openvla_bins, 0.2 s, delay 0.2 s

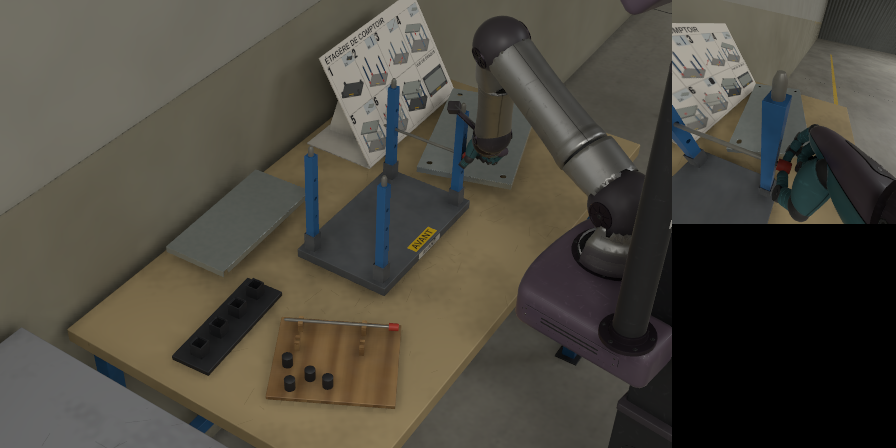R 296 -141 2400, -37 53 76, 57 -52 64, 3, tips 18 33 106, 18 58 108, 7 43 64, -9 41 57, -20 38 54. Base. Camera 1564, 0 -77 -63

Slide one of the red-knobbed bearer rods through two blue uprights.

128 128 128 128 128 128 1 128 125 129 127 132 130 128 128 128 128 128 128 128 128 128 128 128 128
